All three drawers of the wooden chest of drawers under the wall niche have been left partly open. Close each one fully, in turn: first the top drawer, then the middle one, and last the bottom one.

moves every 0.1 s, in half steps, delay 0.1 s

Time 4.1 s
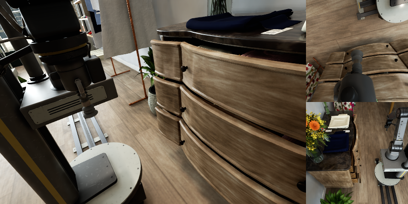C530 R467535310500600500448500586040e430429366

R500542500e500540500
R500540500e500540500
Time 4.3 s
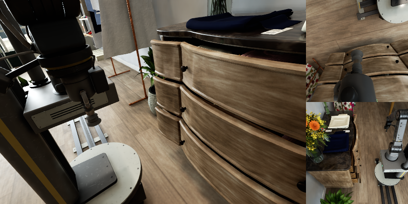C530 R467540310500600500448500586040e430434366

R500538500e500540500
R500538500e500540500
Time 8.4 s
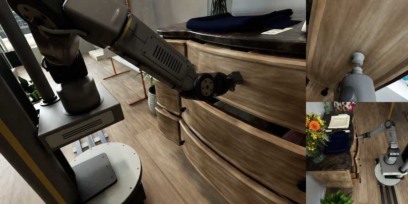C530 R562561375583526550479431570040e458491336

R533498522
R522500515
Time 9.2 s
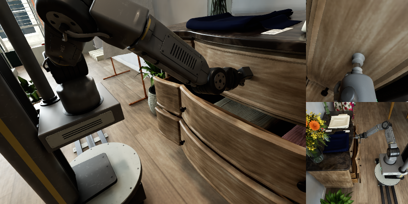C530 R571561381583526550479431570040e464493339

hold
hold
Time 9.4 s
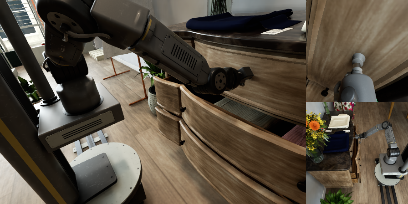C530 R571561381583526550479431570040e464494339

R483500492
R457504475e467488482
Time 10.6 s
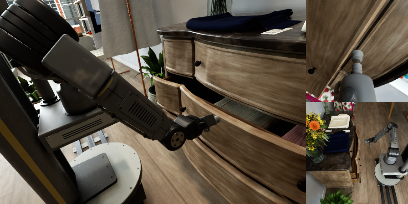C530 R539590362582526550479432570040e449506323

R511596507
R531584520
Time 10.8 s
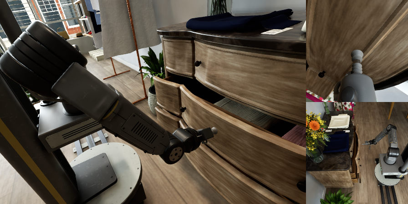C530 R538601361582526550479431570040e452515322

R544558527
R548530530
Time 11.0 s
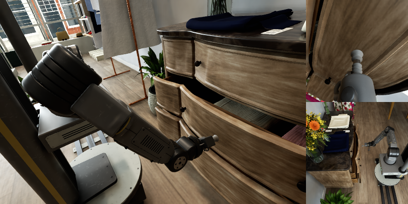C530 R541611363582526551479431570040e456524322

R548510530
R548502530
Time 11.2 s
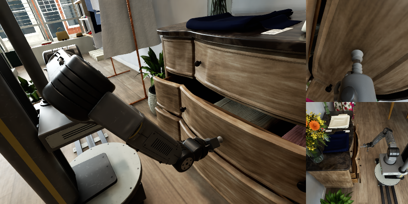C530 R546615366582526551479431570040e461529324

R555496533
R564494540e536518526
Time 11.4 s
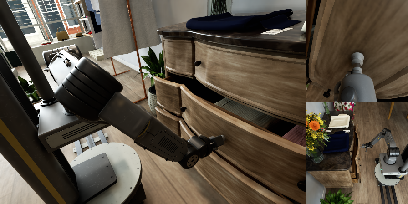C530 R551615369582526550479432570040e463531326

R562496540
R557496537
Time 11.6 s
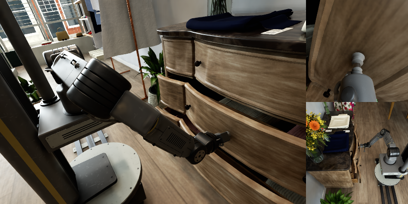C530 R557615373582526550479431570040e467533329

R550496532
R542496525
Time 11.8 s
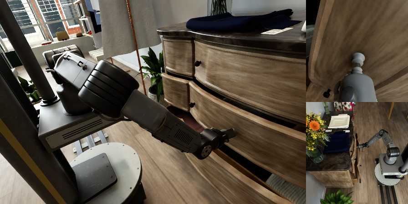C530 R563615377582526550479432570040e471535332

R531496518
R520496514
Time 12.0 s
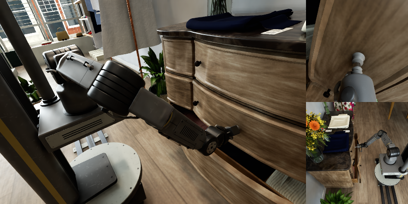C530 R568615379582526550479432570040e474536335

R513496508
R511498507
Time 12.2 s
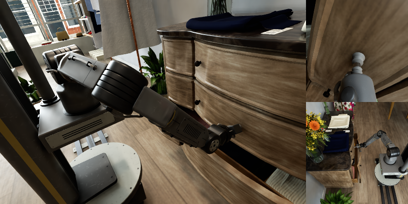C530 R570615380582526550479432570040e475536336

R511496507
R509496507
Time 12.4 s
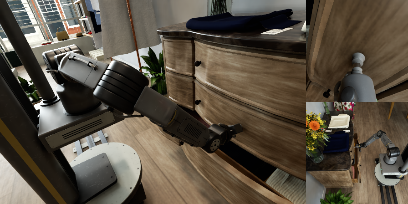C530 R570615381582526550479432570040e475537337

hold
hold
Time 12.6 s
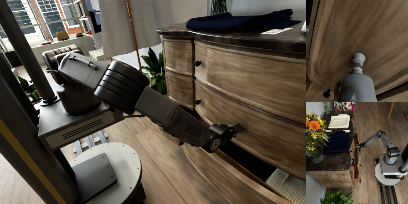C530 R571615381582526550479432570040e476537337

R480496488498500502500
R454500472499500504500
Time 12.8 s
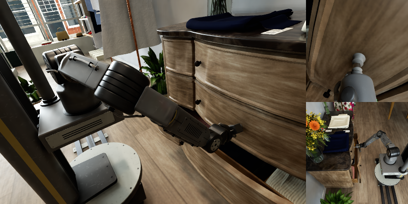C530 R570615381582526550479432570040e476537337

R432514456497500506500
R419524450495500507500e454486457
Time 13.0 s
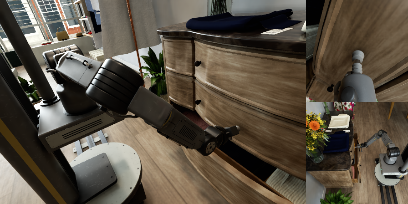C530 R564616377582528550480432571040e473535334

R415532448497500506500
R417544450497498506500
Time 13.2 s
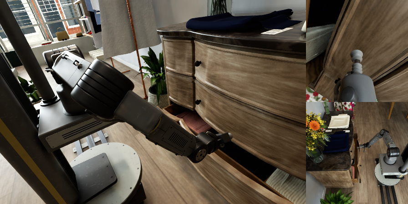C530 R554619371581531549482433572040e468533330

R425556453497498506500
R432566458495500507500
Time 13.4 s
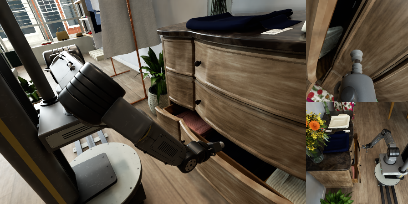C530 R545624366580534549484433573040e463533326

R443578465495500507500
R454586472497500506500
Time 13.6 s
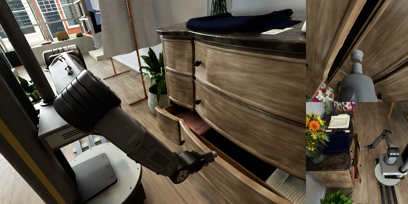C530 R538632361580537548485434574040e460536324

R472596483497500508500
R491600495495500509500
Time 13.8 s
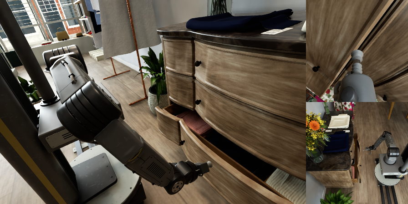C530 R534642358579539548487435575040e460542324

R520586514495500507500
R544566527495500507500
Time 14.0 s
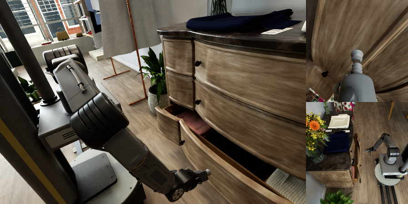C530 R534654359577542548489436576040e461550327

R550540532
R548514530498502502500
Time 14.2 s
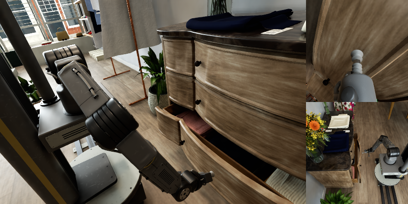C530 R539660362576545547490436577040e465557332

R550502530
R555498533
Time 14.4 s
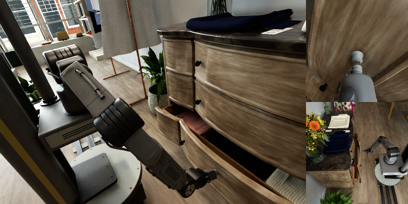C530 R544661365576546547491437577040e468560336

R566496542
R564498542
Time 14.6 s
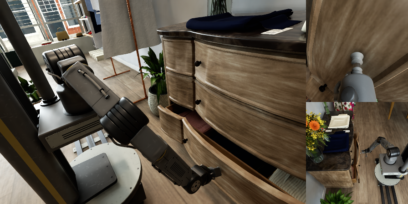C530 R550661368576545546491437577040e471561339

R564496540
R559498539
